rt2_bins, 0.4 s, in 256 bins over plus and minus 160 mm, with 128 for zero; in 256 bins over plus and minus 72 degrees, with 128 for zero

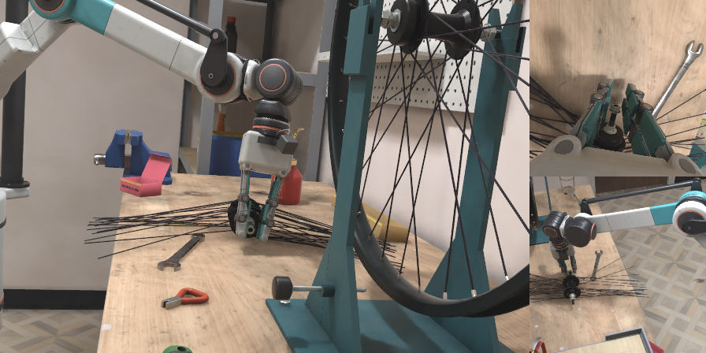R 799 115 43, 4 -21 -98, -76 -64 11, 23. Camera 1303 -673 275, -52 84 -15, 84 54 10

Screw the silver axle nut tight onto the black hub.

0 124 125 127 178 76 114 206
